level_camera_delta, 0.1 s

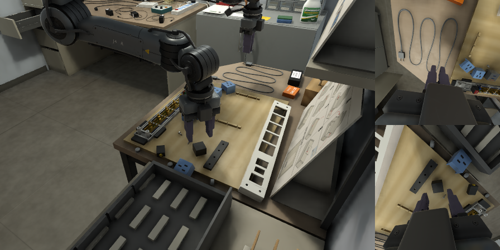R 21 453 523, 0 100 1, -95 0 -32, 48. L 227 388 954, 0 100 0, -51 0 -86, 10. Base. Camera 531, -2 63 78, 100 3 0

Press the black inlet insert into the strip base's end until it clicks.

R500509497499502500500 L500500500500500500501 B500500500
